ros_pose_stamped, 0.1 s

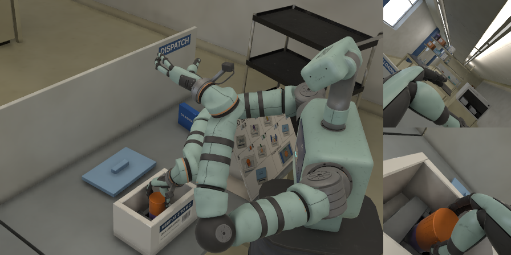R 487 4 968, 1 0 -100, 85 -53 1, 51, tips 8 7 104, 18 71 105, 3 71 104. L 442 65 1507, 23 -97 8, -97 -24 -9, 81, tips 13 10 103, 18 -89 104, 3 -89 105. Base. Camera 300 1197 2036, 7 -84 -54, -99 -13 7
right_pose: {position: {x: 0.4867, y: 0.0043, z: 0.9677}, orientation: {x: 0.875, y: 0.485, z: 0.003, w: 0.002}}
right_gripper: {position: 0.0511}
right_thumb: {thumb_x: 0.0082, thumb_y: 0.0071, thumb_z: 0.1040}
right_index: {index_x: 0.0176, index_y: 0.0709, index_z: 0.1047}
right_middle: {middle_x: 0.0032, middle_y: 0.0709, middle_z: 0.1043}
left_pose: {position: {x: 0.4418, y: 0.0651, z: 1.5070}, orientation: {x: 0.511, y: -0.444, z: 0.598, w: 0.429}}
left_gripper: {position: 0.0806}
left_thumb: {thumb_x: 0.0127, thumb_y: 0.0103, thumb_z: 0.1033}
left_index: {index_x: 0.0178, index_y: -0.0890, index_z: 0.1043}
left_middle: {middle_x: 0.0034, middle_y: -0.0895, middle_z: 0.1053}
base: {forward: 0.0000, left: 0.0000, turn_left: 0.000}

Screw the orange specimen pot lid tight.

right_pose: {position: {x: 0.4857, y: 0.0043, z: 0.9581}, orientation: {x: 0.897, y: 0.442, z: 0.000, w: 0.006}}
right_gripper: {position: 0.0364}
right_thumb: {thumb_x: 0.0156, thumb_y: 0.0449, thumb_z: 0.0946}
right_index: {index_x: 0.0166, index_y: 0.0470, index_z: 0.1005}
right_middle: {middle_x: 0.0036, middle_y: 0.0564, middle_z: 0.1019}
left_pose: {position: {x: 0.4435, y: 0.0650, z: 1.5066}, orientation: {x: 0.512, y: -0.444, z: 0.597, w: 0.429}}
base: {forward: 0.0000, left: -0.0001, turn_left: 0.000}
